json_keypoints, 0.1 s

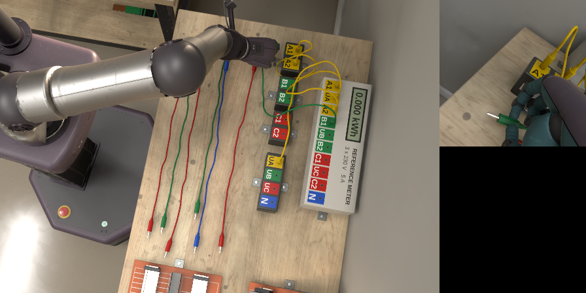R 471 375 25, -5 20 -98, 97 24 0, 0, tips 17 35 106, 21 56 107, 7 44 68, -9 40 60, -21 40 55. Base. Camera 540 -175 1435, -7 19 -98, 96 28 -2
{"arm": {"points": [477.8, 351.1, 142.4, 461.8, 372.7, 25.0, 481.2, 377.6, 25.0], "thumb": [17.4, 35.3, 105.6], "index": [20.5, 55.6, 107.4], "middle": [6.7, 44.1, 67.9], "ring": [-9.4, 40.0, 60.5], "little": [-20.9, 39.8, 54.6]}, "base": [0.0, 0.0, 0.000]}

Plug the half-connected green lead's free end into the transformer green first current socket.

{"arm": {"points": [477.3, 350.9, 153.0, 461.0, 372.6, 35.7, 480.4, 377.5, 35.6], "thumb": [19.1, 45.5, 100.4], "index": [21.0, 44.8, 101.2], "middle": [6.7, 44.1, 64.9], "ring": [-9.4, 40.0, 57.5], "little": [-20.9, 39.8, 52.6]}, "base": [-0.1, 0.0, 0.000]}
